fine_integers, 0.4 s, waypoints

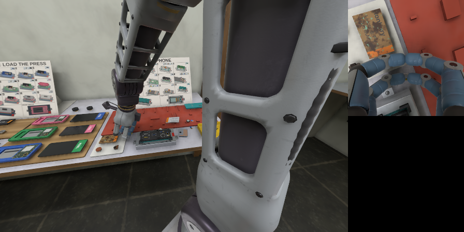R 747 38 19, 31 11 -94, 63 -76 11, 0, tips 18 -7 130, 18 6 130, -18 9 131, -18 -9 131. Base. Head -41 34. Camera 313 132 368, 63 -54 -56, -66 -76 0
74675,3824,1913,-29041,-10772,-5224,0,1844,-724,12984,1842,636,12953,-1842,920,13125,-1842,-947,13105,0,0,0,-7143,5918

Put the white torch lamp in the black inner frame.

73829,3283,3997,-28822,-11254,-4960,0,1844,-628,12947,1842,476,12835,-1842,519,12917,-1842,-546,12894,-3,-5,-3,-7135,5926
